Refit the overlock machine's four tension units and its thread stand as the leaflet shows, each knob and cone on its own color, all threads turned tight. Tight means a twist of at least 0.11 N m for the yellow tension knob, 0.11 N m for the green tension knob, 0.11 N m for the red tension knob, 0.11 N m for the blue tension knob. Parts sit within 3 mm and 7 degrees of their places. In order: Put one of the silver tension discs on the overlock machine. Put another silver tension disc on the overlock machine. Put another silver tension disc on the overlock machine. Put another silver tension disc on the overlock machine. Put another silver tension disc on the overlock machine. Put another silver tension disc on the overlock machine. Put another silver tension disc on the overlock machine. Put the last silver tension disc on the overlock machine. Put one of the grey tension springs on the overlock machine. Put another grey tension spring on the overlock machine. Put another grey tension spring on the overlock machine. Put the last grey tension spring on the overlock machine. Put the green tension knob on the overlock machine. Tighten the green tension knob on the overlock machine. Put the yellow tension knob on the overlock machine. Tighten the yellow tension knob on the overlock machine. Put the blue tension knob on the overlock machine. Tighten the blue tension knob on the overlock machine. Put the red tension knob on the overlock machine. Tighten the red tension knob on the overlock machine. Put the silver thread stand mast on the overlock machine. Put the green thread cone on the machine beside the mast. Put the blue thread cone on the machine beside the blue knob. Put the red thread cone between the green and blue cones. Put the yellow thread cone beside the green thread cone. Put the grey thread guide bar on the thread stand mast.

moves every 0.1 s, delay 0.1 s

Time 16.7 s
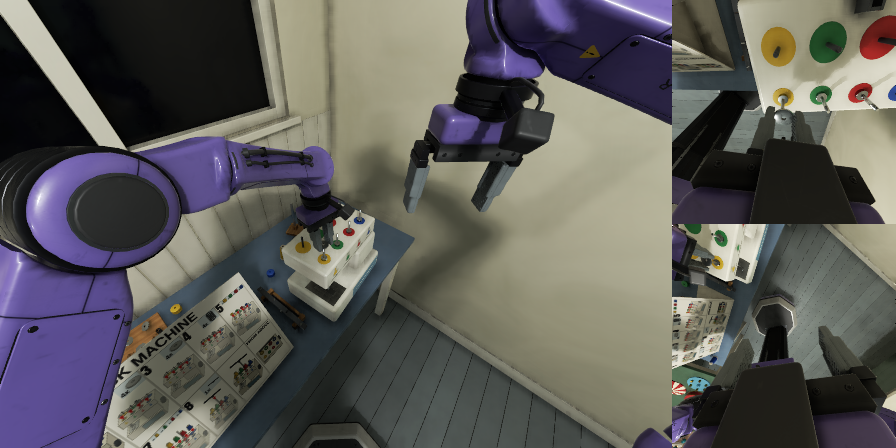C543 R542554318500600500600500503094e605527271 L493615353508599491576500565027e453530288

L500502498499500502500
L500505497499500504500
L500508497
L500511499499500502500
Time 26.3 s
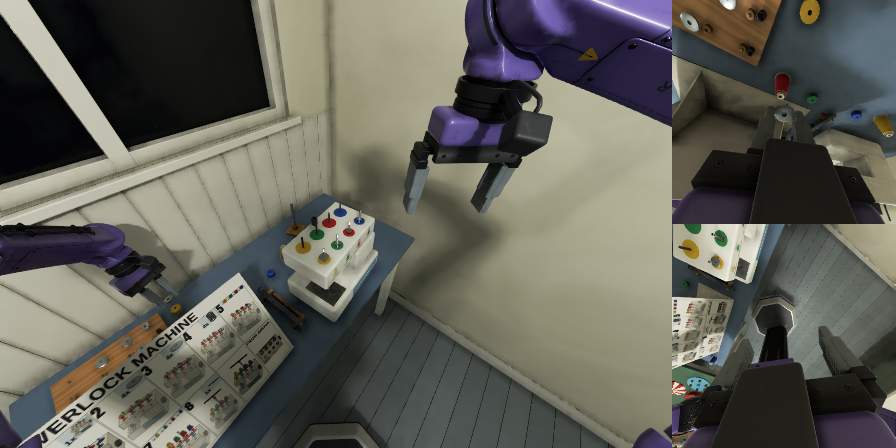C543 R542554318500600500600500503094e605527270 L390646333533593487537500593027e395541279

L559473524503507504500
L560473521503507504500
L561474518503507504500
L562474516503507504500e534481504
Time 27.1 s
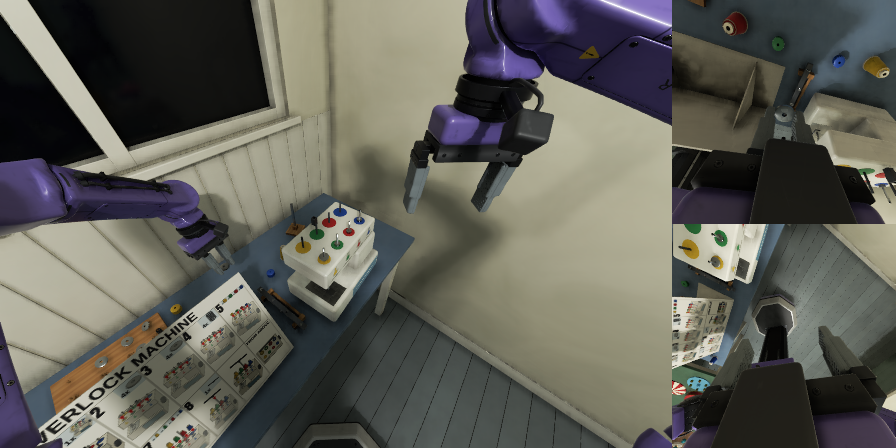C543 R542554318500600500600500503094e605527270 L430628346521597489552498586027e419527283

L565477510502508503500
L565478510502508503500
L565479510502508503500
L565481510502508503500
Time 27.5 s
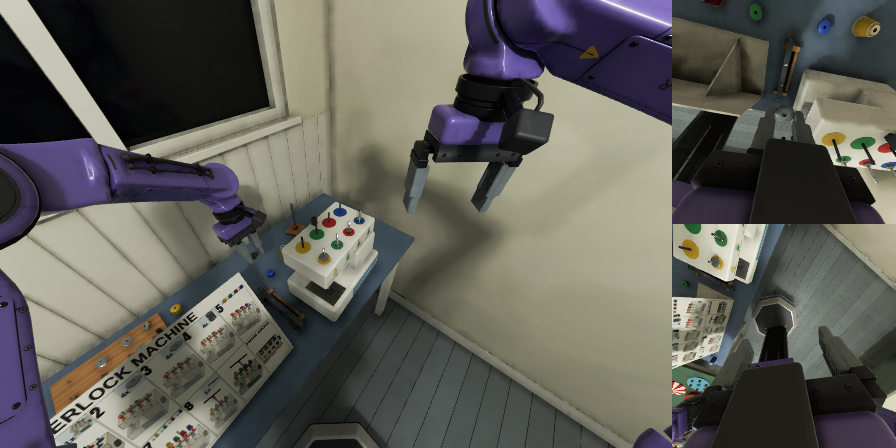C543 R542554318500600500600500503094e605527270 L452621350516598489559499581027e432525284

L566483511502508503500
L566485512502508503500
L566488515501508503500e534516514
L566490518501509502500e533522517
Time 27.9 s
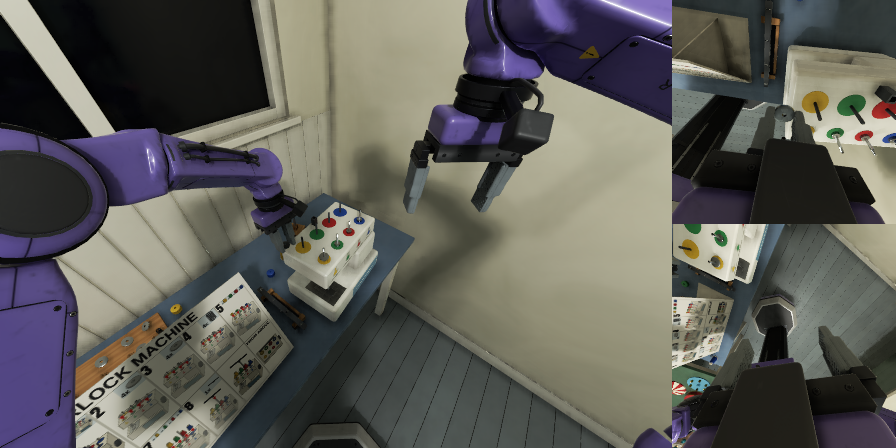C543 R542554318500600500600500503094e605527270 L473615354511599490566500575027e445527287

L565495521501509502500e534531521
L563499523502509501500
L554504521502507500500
L542507518501506499500
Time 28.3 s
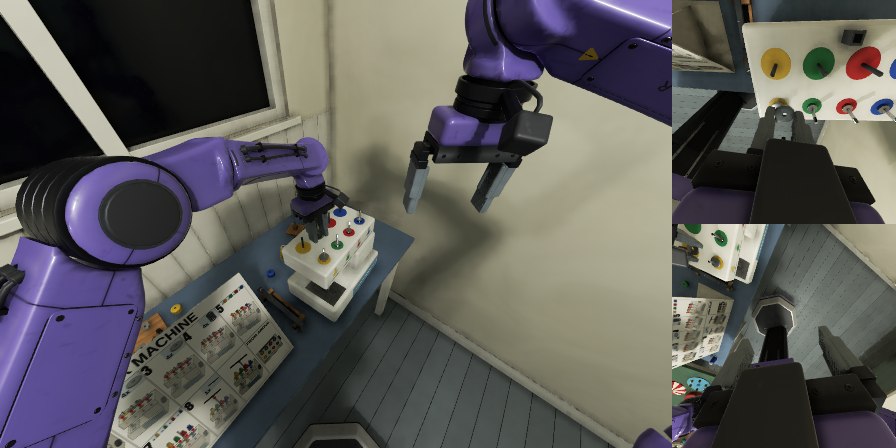C543 R542554318500600500600500503094e605527270 L495613360507599490574501568027e457538294

L525506512501503499500
hold
hold
hold
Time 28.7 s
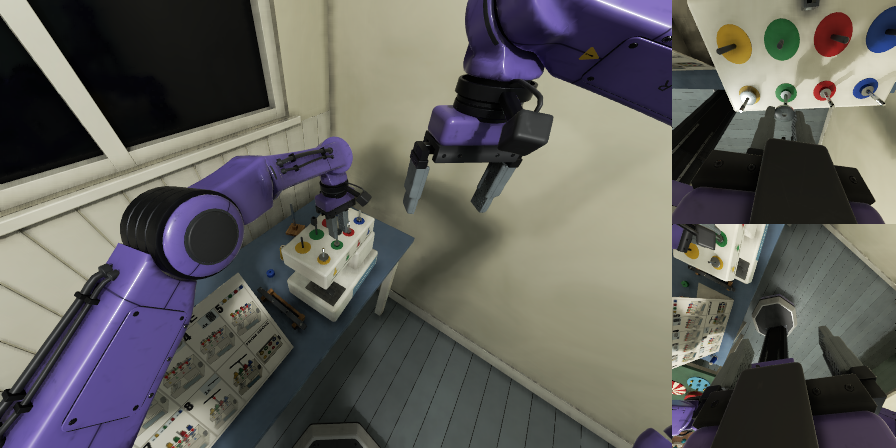C543 R542554318500600500600500503094e605527270 L504615364508599490576500565027e461545296

hold
hold
L500503500
L500506500
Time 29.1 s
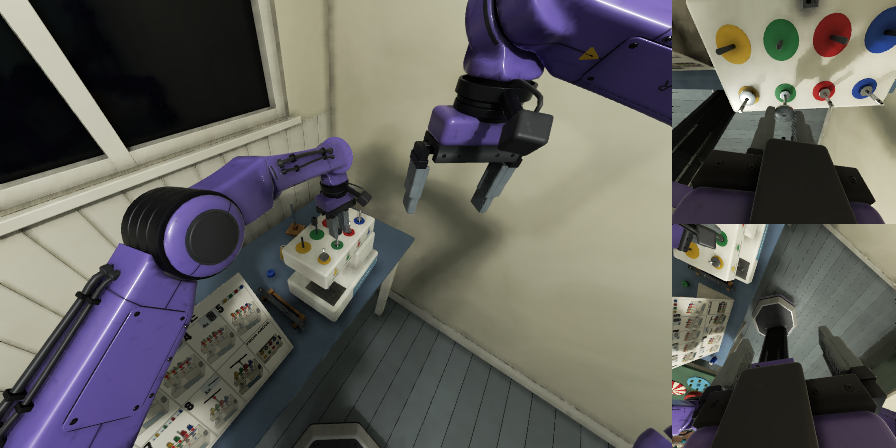C543 R542554318500600500600500503094e605527270 L503615364508599491576500565027e461545296

L500509500
L500511500
L500517500e497506504
L500523500e495509506
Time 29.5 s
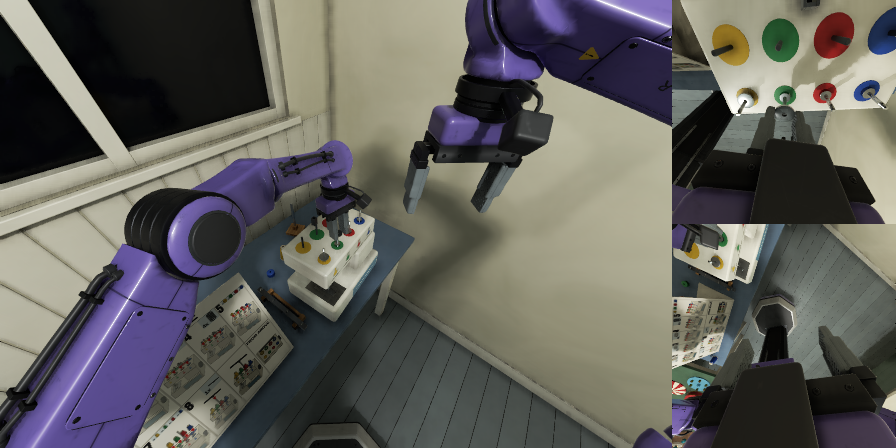C543 R542554318500600500600500503094e605527271 L504618364508599491576500565027e461546297

L500524500e494511507
L500522500e495510506
L499514500
hold
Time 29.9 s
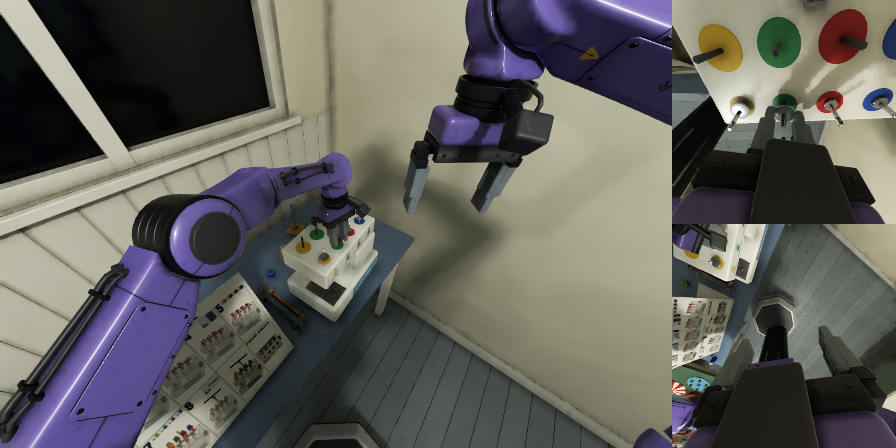C543 R542554318500600500600500503094e605527270 L504625364508599490576500565027e460549299

hold
hold
hold
L500500500500500500510
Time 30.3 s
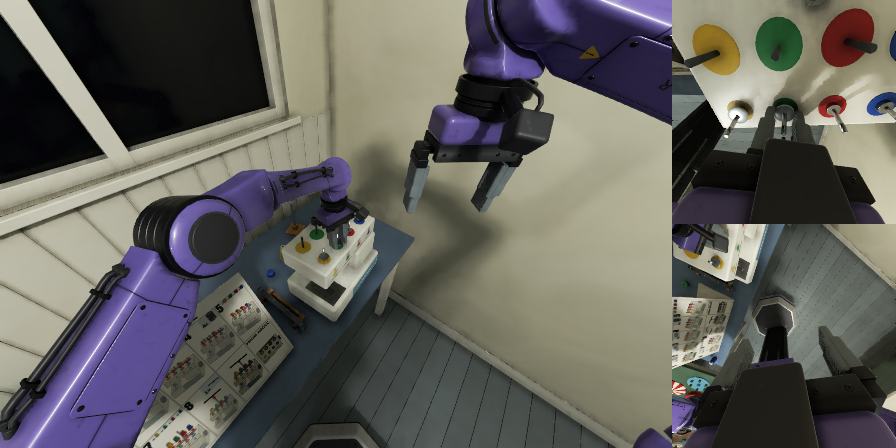C543 R542554318500600500600500503094e605527270 L503626364508599491576500565027e459549299

hold
L501497500
L500485500
L499471500
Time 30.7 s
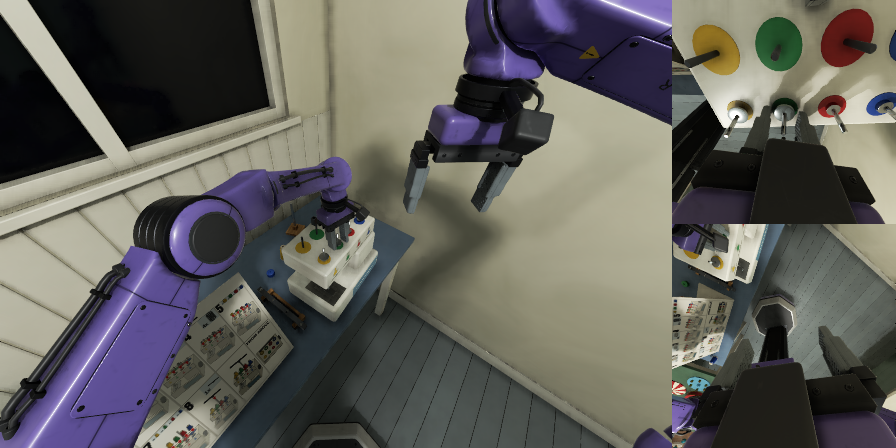C543 R542554318500600500600500503094e605527270 L503625364508599491576500565037e459549299

L494461499500499500500
L486459497500496501500
L468467494499490501500
L450478492500484501500
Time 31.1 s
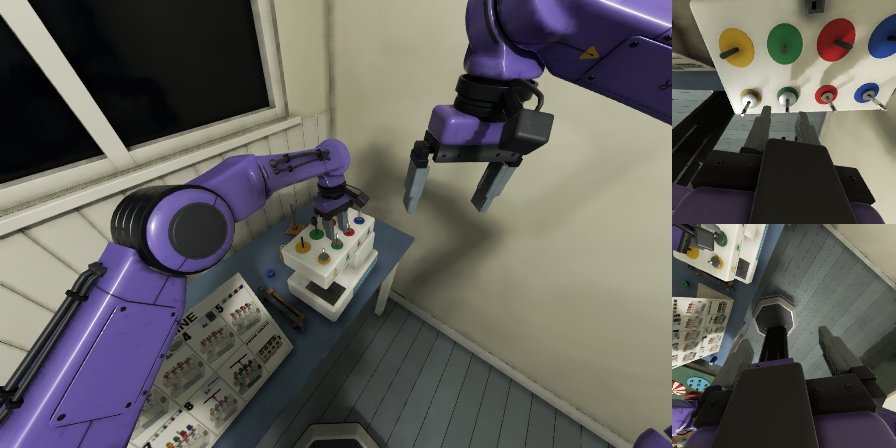C543 R542554318500600500600500503094e605527270 L500613364508599491573500568037e456542296

L436491489500480500500
L430500488502479499500
L429508487502478499500e456470479
L430514486503478498500
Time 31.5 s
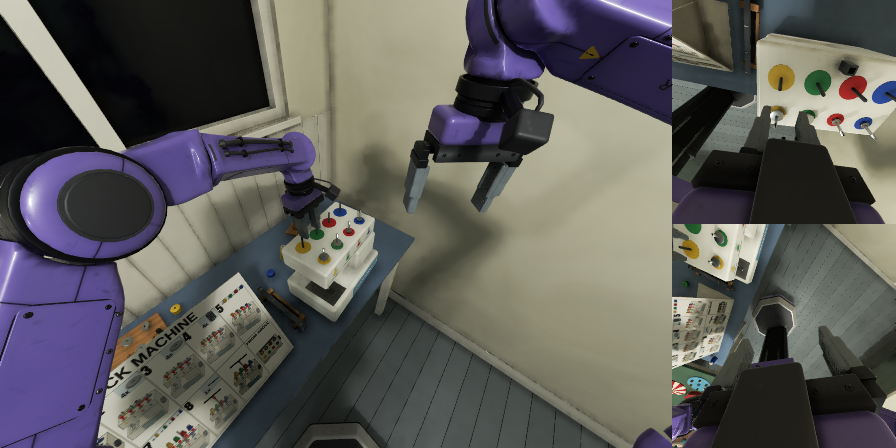C543 R542554318500600500600500503094e605527270 L478611360510599495556499583037e443529289

L433519486503478498500
L434523486504478497500
L435526486504478497500
L435529486504478496500
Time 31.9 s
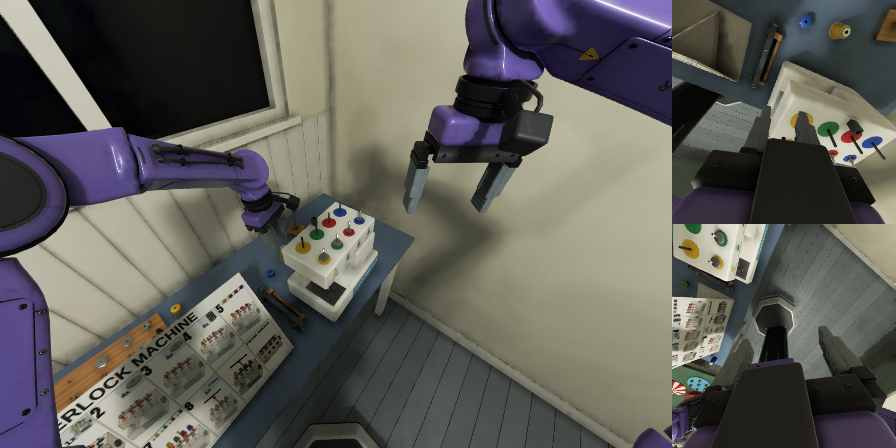C543 R542554318500600500600500503094e605527270 L456619355514599502532493594037e430524283

L437530485504479496500
L437532485504479495500
L438532485504479495500e461505488
L438533485504479494500
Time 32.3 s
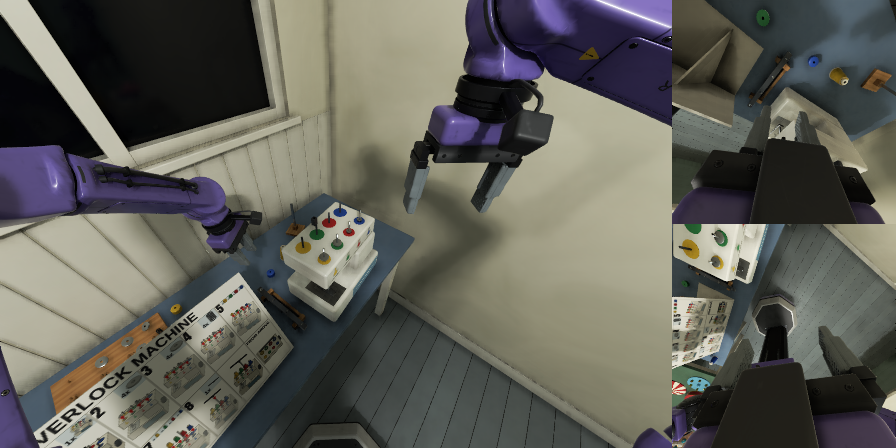C543 R542554318500600500600500503094e605527270 L435629351518598511508488599037e419524279

L439533484504479494500
L439534484504479493500
L439534483503479493500
L439534483503479493500
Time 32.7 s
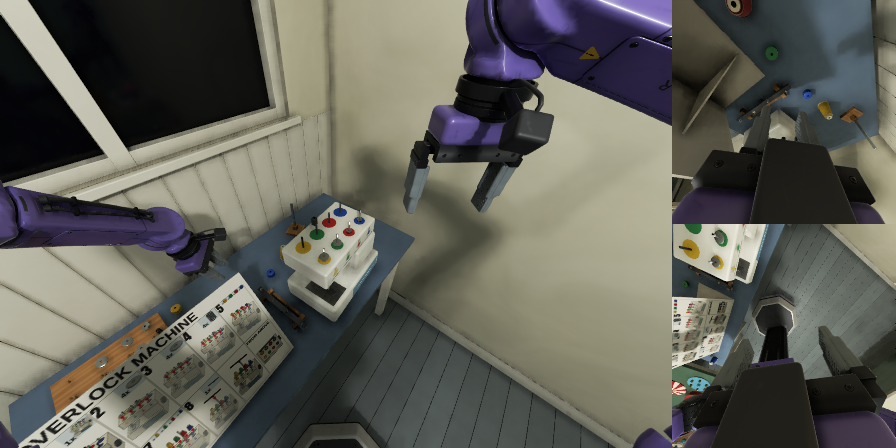C543 R542554318500600500600500503094e605527270 L414640345522595520483484597037e404529275

L439533483503479492500
L439533483502480492500
L439533482502480491500
L439533482501480491500e458537475
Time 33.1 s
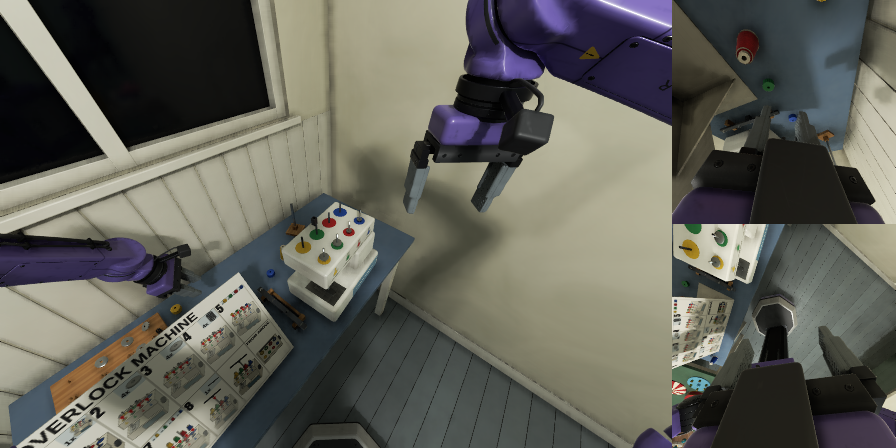C543 R542554318500600500600500503094e605527270 L394651340526592528459484590037e390538269

L439533481501480490500
L439533481501480490500
L439532480500480490500
L438532479499480491500
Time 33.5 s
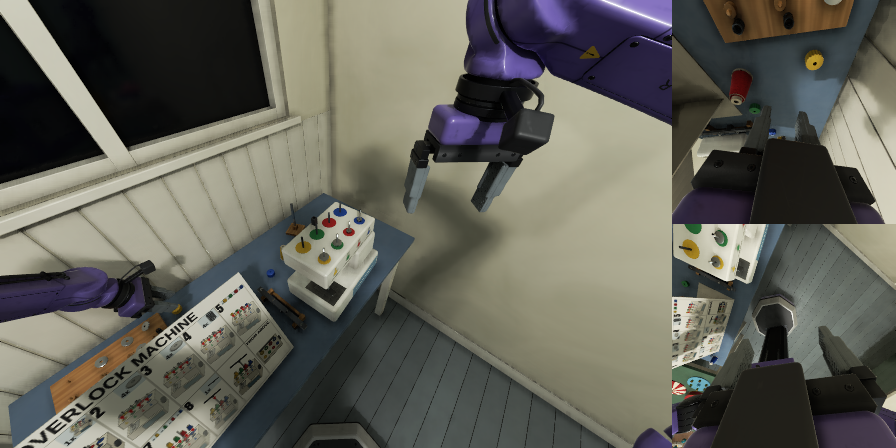C543 R542554318500600500600500503094e605527270 L374662333529589535438490578037e377552260

L439531479498481491500
L440531480498481491500
L448528483497484492500
L459524486497487494500
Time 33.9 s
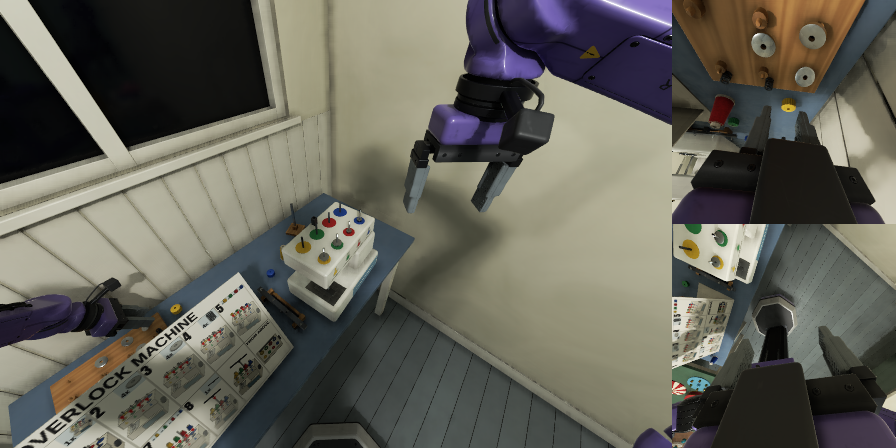C543 R542554318500600500600500503094e605527270 L354672327531587539422499563037e372566256

L475515491498492497500
hold
hold
hold
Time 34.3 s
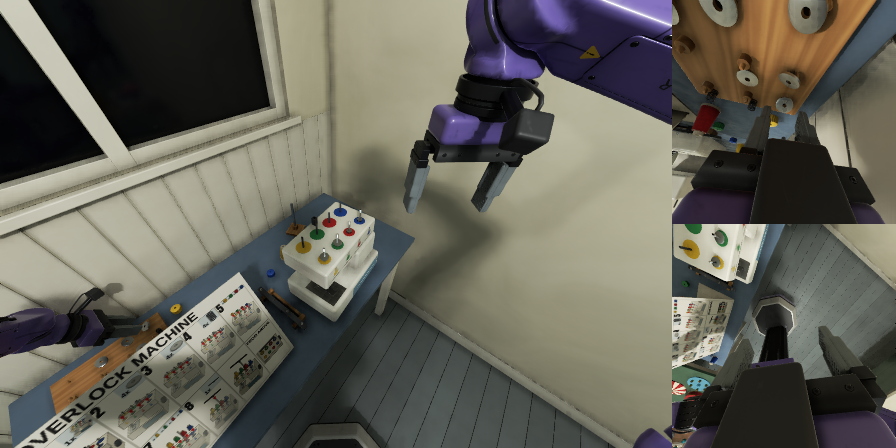C543 R542554318500600500600500503094e605527270 L348676324531586540418503557037e371571256

hold
hold
hold
L502507504
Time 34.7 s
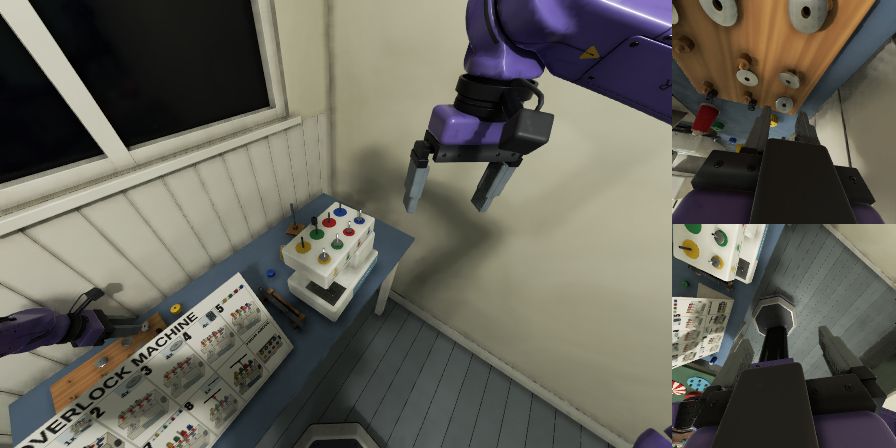C543 R542554318500600500600500503094e605527270 L348676325530586540418503557037e371571256

L505513507
L506517508
L506515507499500499500
L504511505
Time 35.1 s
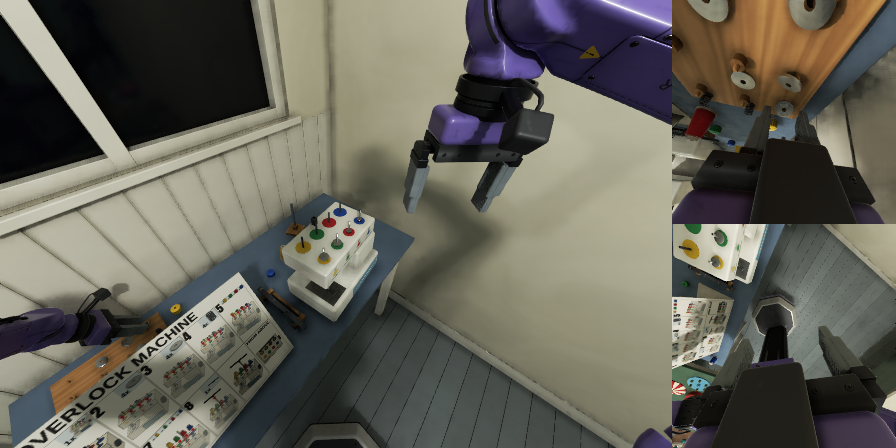C543 R542554318500600500600500503094e605527270 L349681327531586540418503557037e372574259

L503508504
L502505502
hold
hold
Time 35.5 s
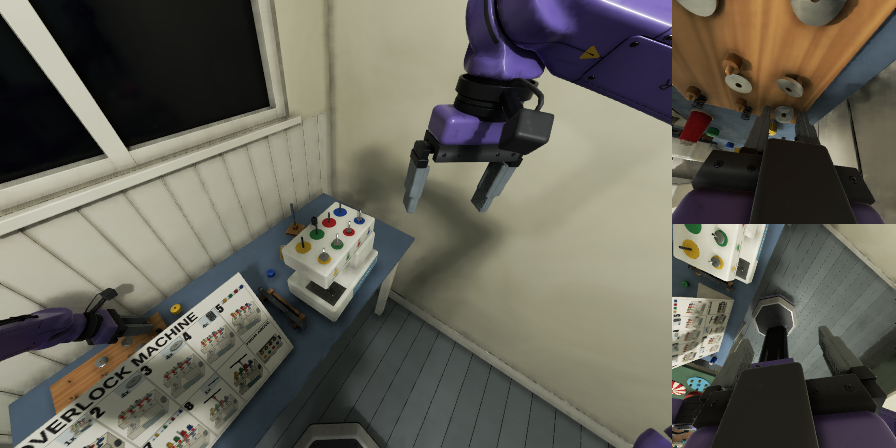C543 R542554318500600500600500503094e605527270 L350683328531586539418504557037e372576261

L500500500500500500463
hold
hold
hold
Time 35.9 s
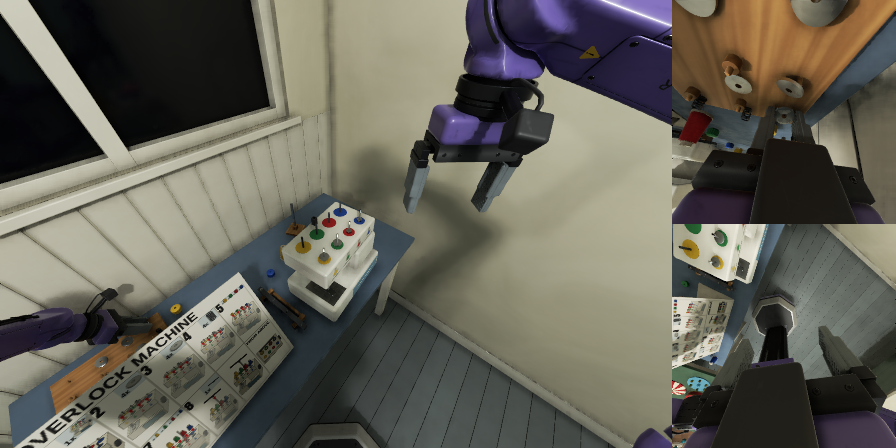C543 R542554318500600500600500503094e605527270 L350683328531586539418504557026e373576261

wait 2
L500486500
L500471500
L500453500
L501442500
L502435500500501500500
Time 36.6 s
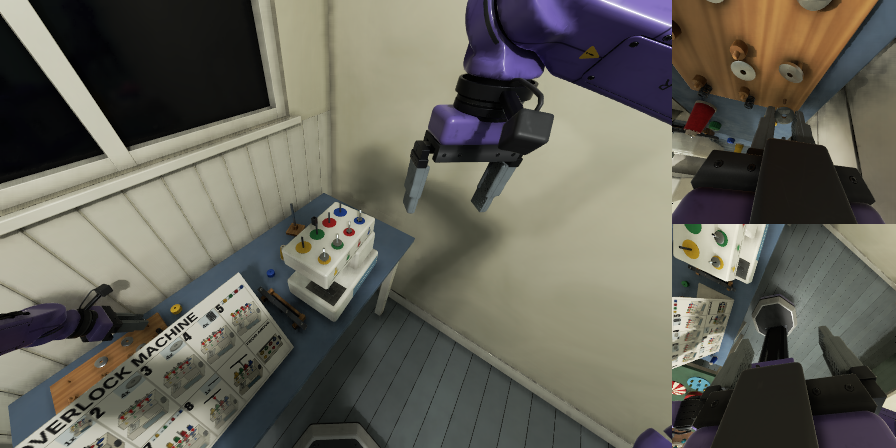C543 R542554318500600500600500503094e605527270 L350673328531586540418503557026e372567257

L501431500
L500429499e511452486
L500429498e515453490
L500438498e518457497
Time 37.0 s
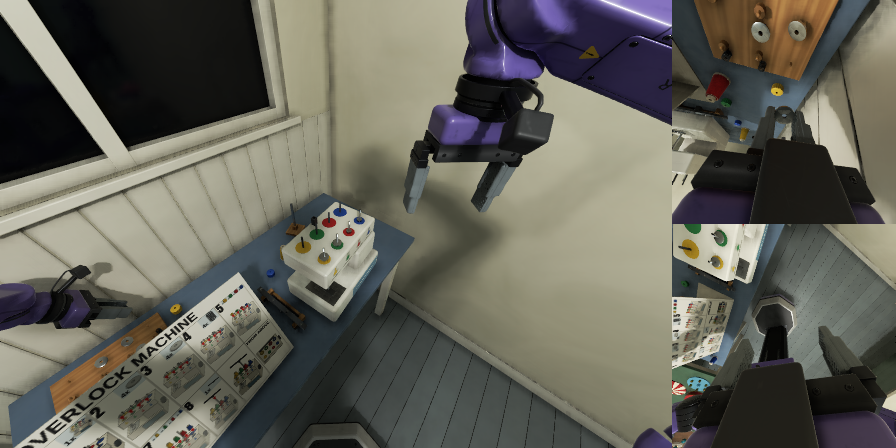C543 R542554318500600500600500503094e605527270 L350651328531586540418503557026e375551252

L500449499e520463505
L500468500e515476507
L500484501
hold
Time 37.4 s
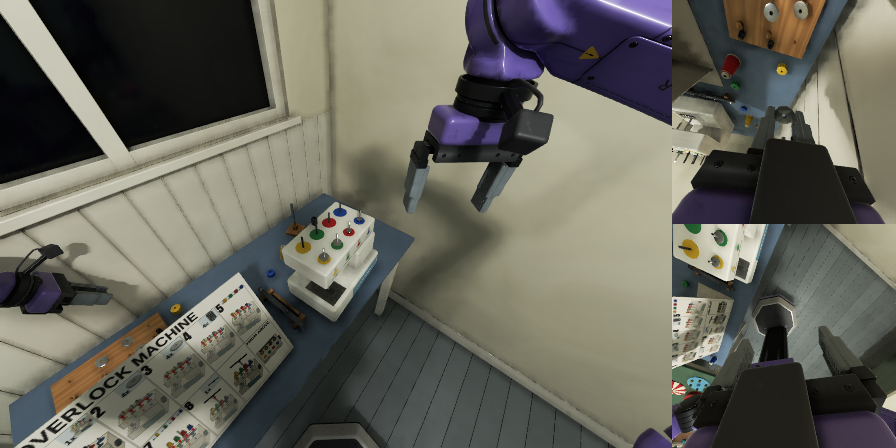C543 R542554318500600500600500503094e605527271 L350635328531586540418503557026e380541254

hold
hold
hold
B497500500
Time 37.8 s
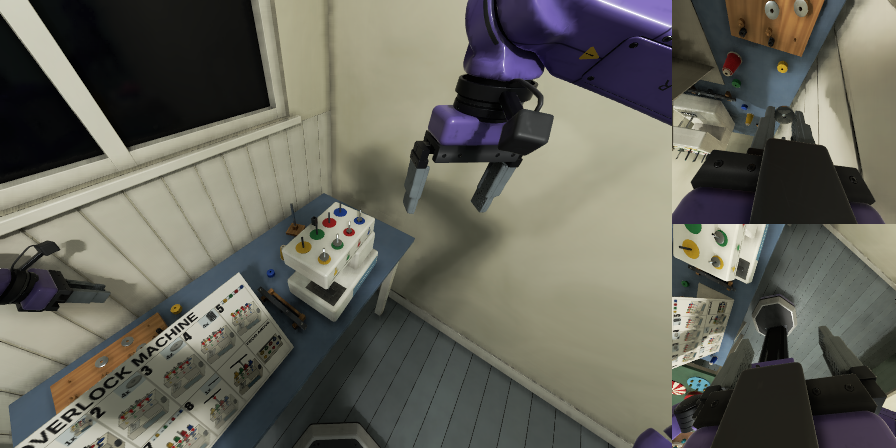C543 R542554318500600500600500503094e605527271 L350634328531586539418503558026e380541254

B485500500
B468500499
B453500497
B447500496
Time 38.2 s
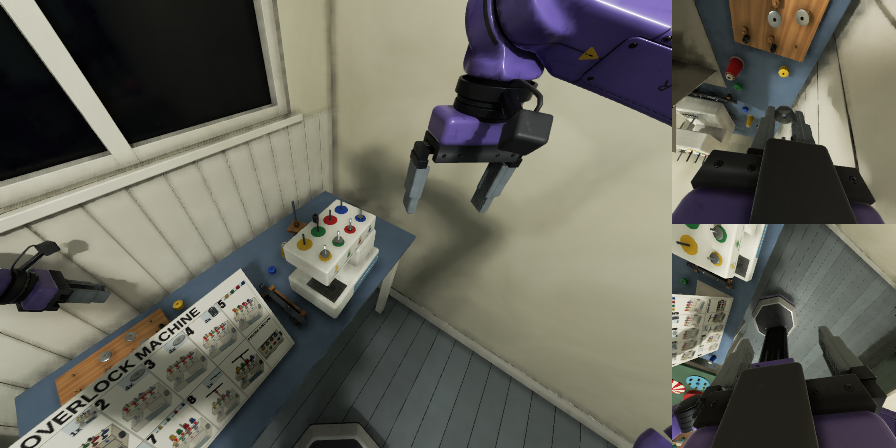C543 R542554318500600499600500503094e605527265 L350635327531587538418504558026e380541249

B449501497
B458501497
B475501498
B491500498
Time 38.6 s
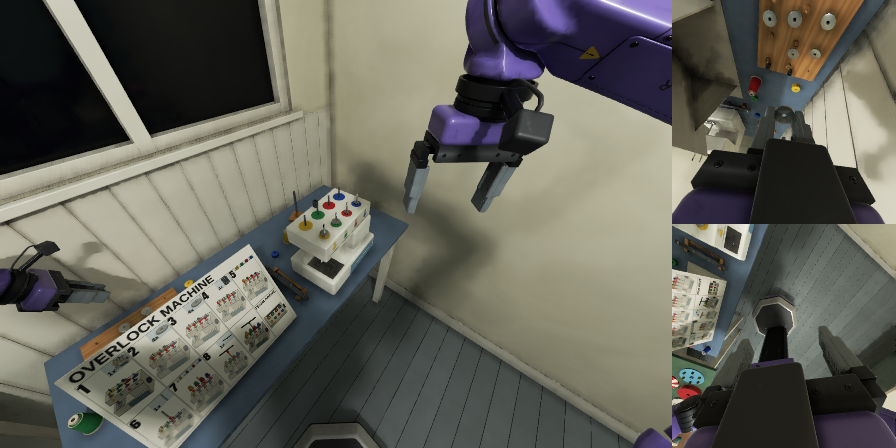C542 R542553318500600501600500503094e605527271 L350634329531586540418503558026e380541255

B500500490
B501500478
L502499501 B500500463
R503499496 B500500449
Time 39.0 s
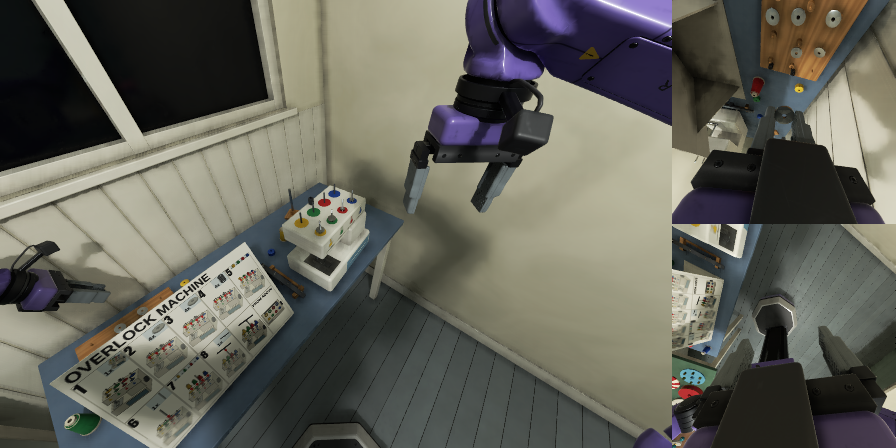C543 R542554318500600500600500503094e606527268 L351635327532586539418504558026e381541255

B500500438
L502499502 B500500429
L501501503 B500500423
B500500419
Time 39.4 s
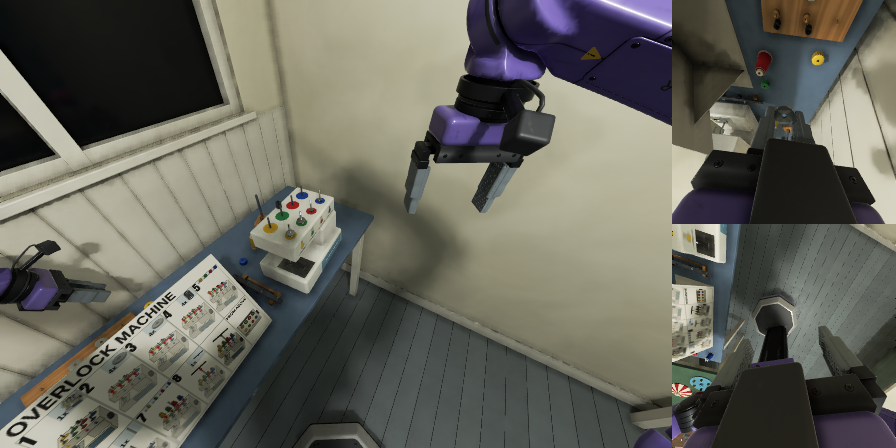C543 R542554318500600500600500503094e606527267 L351634328531586539418503558026e381541257

R501499499 B500500417
B500500418
B500500421
B500500428
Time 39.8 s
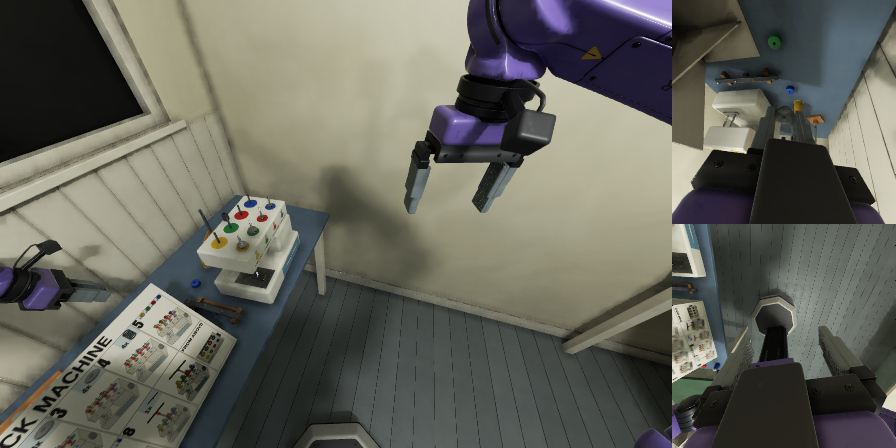C543 R542554318500600500600500503094e606527268 L351634328531587539418503558026e381541257

B499500436
L499500499 B499500447
R499500499 B500500458
L499499498 B500500471
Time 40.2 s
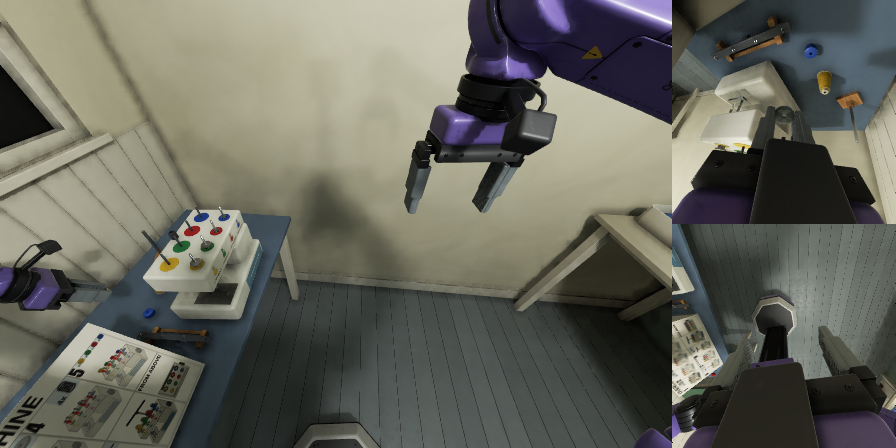C543 R542554318500600500600500503094e606527269 L351634328531587539418503558026e381541256

L499500499 B500500485
R498500501 L498501498 B504500496
B514500501
B527500502
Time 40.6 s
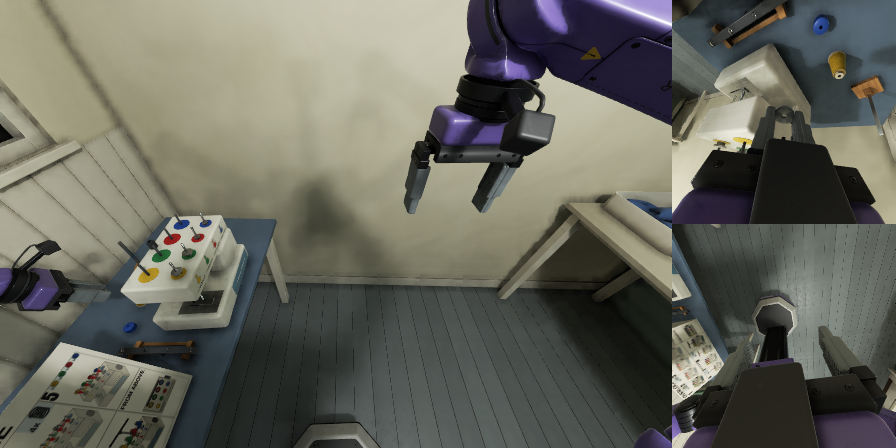C543 R542554318500600500600500503094e605527272 L350634328531586540418503558026e380541255

B540500502
B551500502
B559501501
B566501501
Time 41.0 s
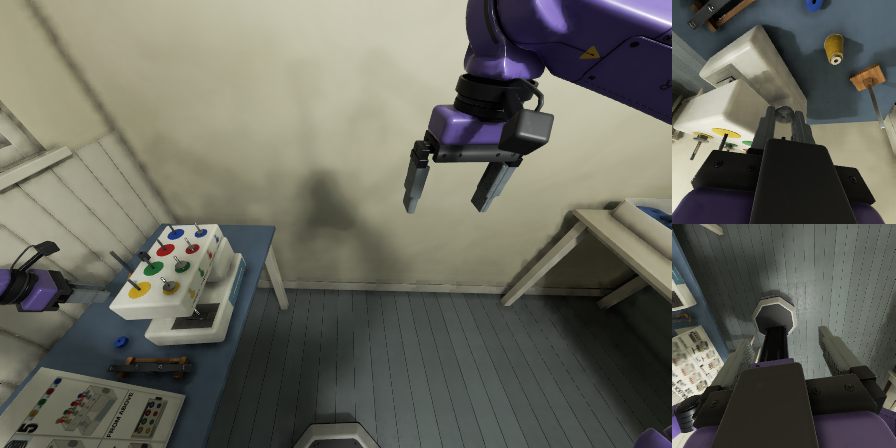C543 R542554318500600500600500503094e605527274 L350634328531586539418503558026e380541257

B569500500
B570500498
B567500499
B563500501
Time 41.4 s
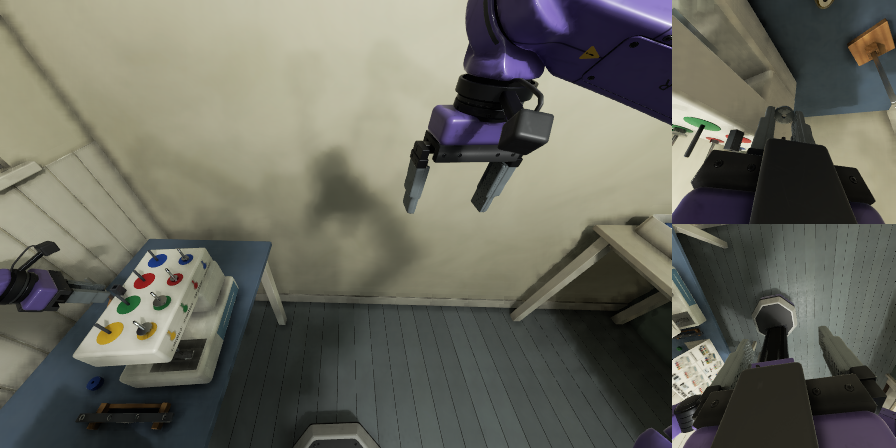C543 R542554318500600500600500503094e605527274 L350635328531586539418503558026e380541257

B555500500
B545500500
B533500500
B520500500
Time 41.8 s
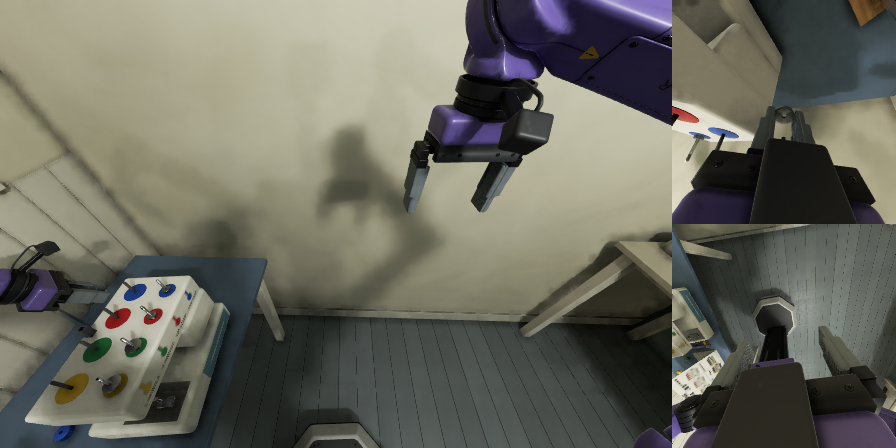C543 R542554318500600500600500503094e605527271 L350635327531587539418504558026e380541254

B508500502
B501500508
B499500520
L499499498 B499500533
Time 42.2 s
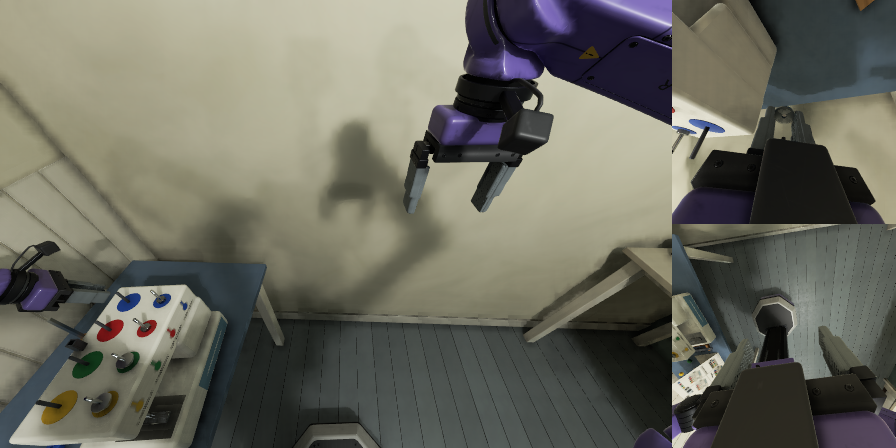C543 R541554318500600500600500503094e604527271 L350634328531587539418503558026e380541253

B499500546
R498501502 L498501500 B500500556
L499500499500499500500 B500500566
B500500573
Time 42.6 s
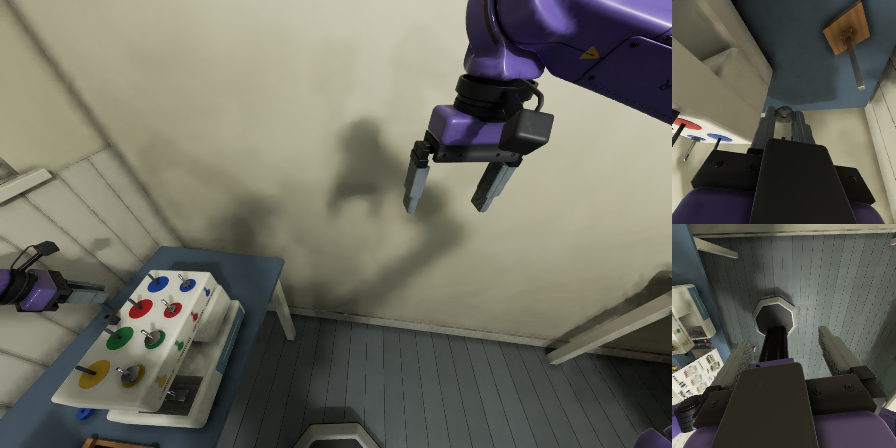C543 R541554318500600500600500503094e603527273 L350634327531587539418503558026e379541250

R499499499 L500499498 B500500579
B500500582
L499500499 B500500585
B500500585
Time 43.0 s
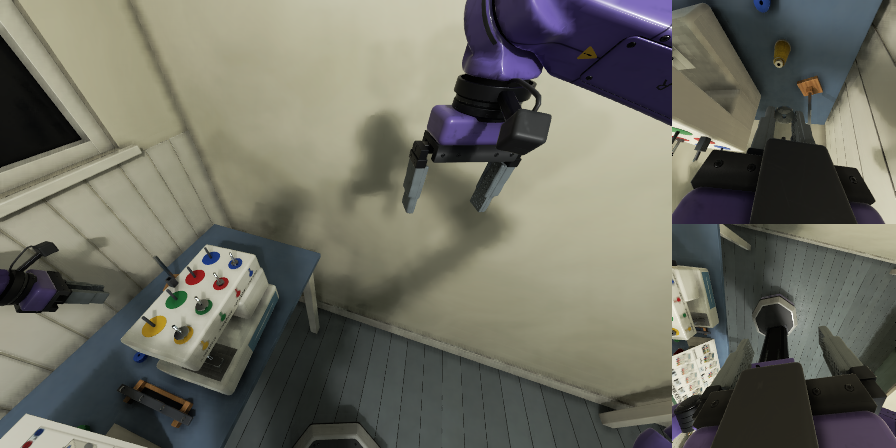C543 R541554318500600500600500503094e603527274 L350634327531587540418503557026e379541250

B500500583
B500500579
L501499500 B500500573
B500500565
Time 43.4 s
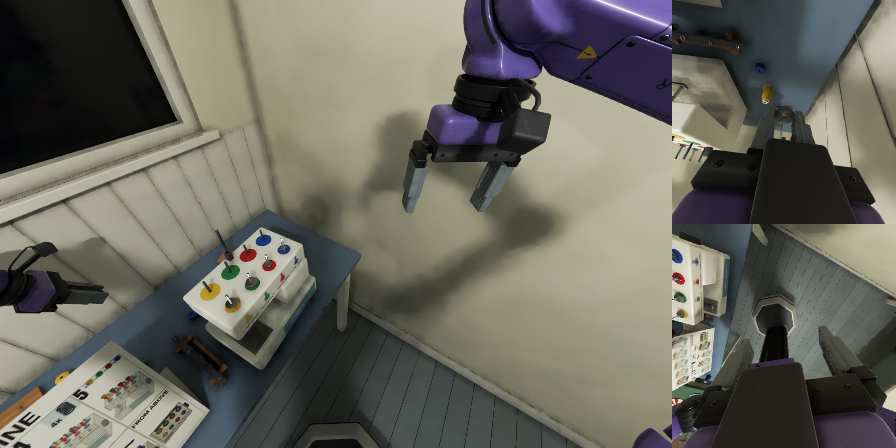C543 R541554318500600500600500503094e603527273 L350634327531586540418503557026e380541250

B500500556
L501500501 B500500545
L501500501 B500500534
R502500500 L502500502 B500500521
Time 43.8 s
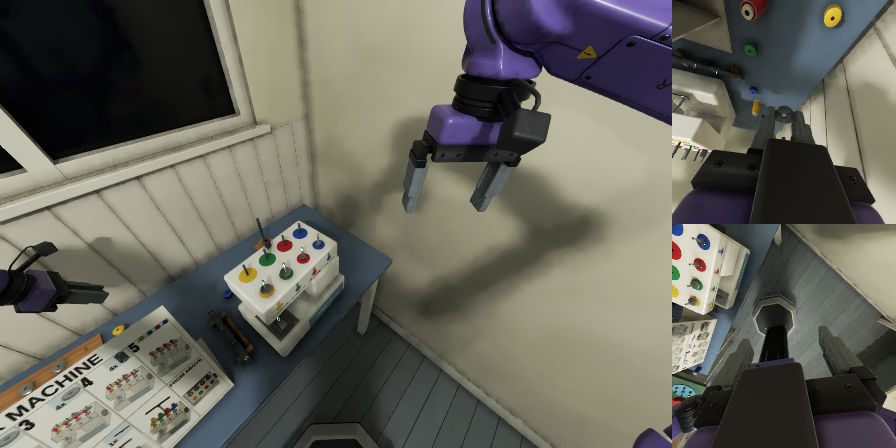C543 R541554318500600500600500503094e604527272 L350634327531586540418503557026e380541252

hold
L502499502
R502501500
hold
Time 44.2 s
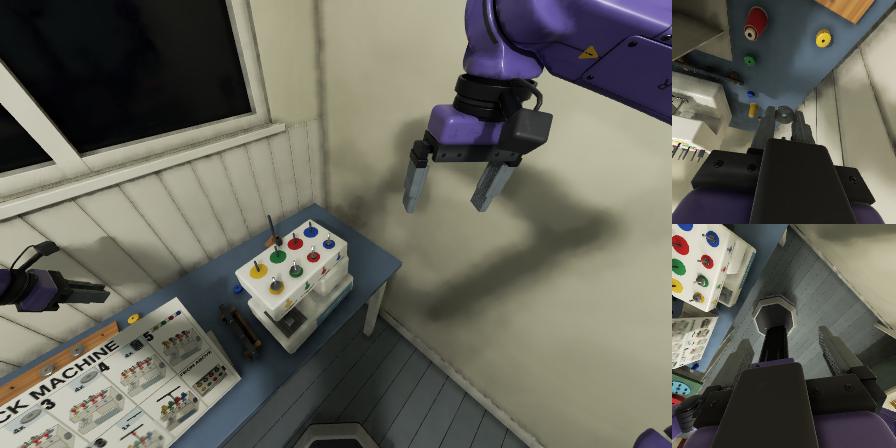C543 R541554318500600500600500503094e605527270 L350634328531587540418503557026e380541254

R500500499
hold
hold
hold
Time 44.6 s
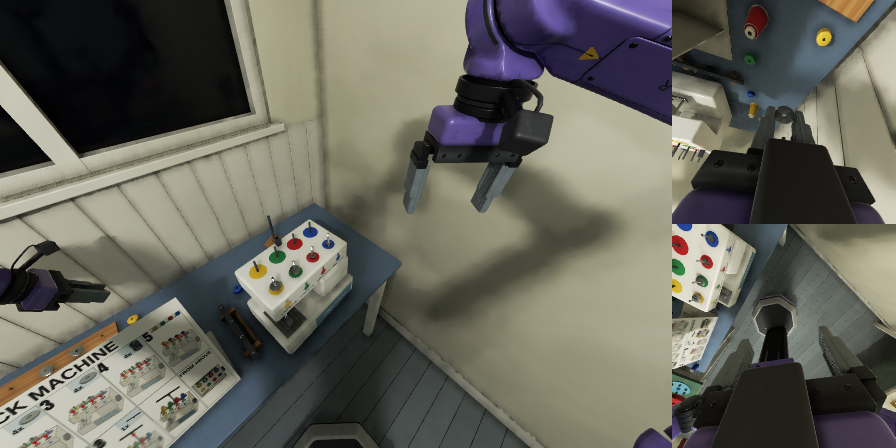C543 R542554318500600500600500503094e605527270 L350634328531587540418503557026e380541254

L502499501
L513495504501503502500e508490505
L526491507502507503500e515481507
L544488512503512506500e522473507
L556486516503515508500e525471507
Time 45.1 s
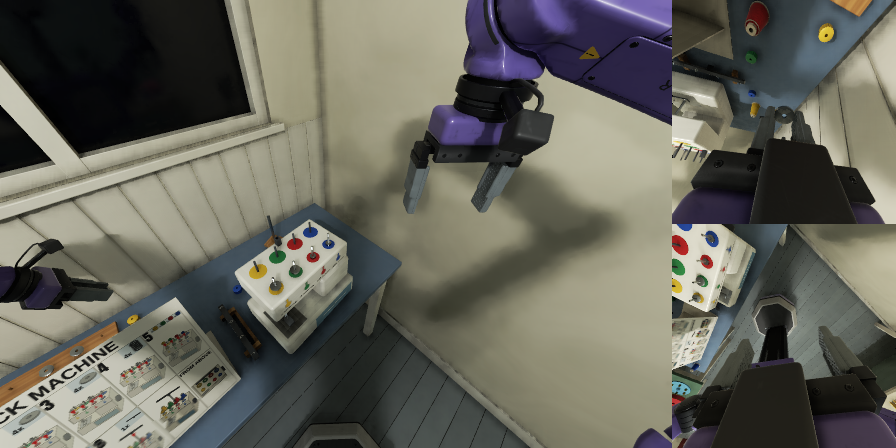C543 R542554318500600500600500503094e605527270 L355633329531587539420501560026e385536256

L564486519502517510500e529471508
L566486519500518511500e533472511
L566487519499519512500e536473514
L566487519499519512500
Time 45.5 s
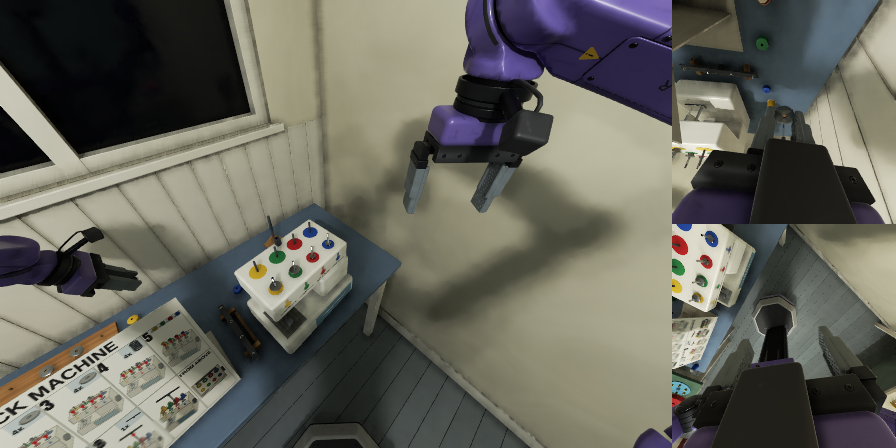C543 R542554318500600500600500503094e605527270 L375628336527589535434491574026e395527259

L566486518498519512500
L567485517498519511500
L567485516497519511500
L567485515496519511500
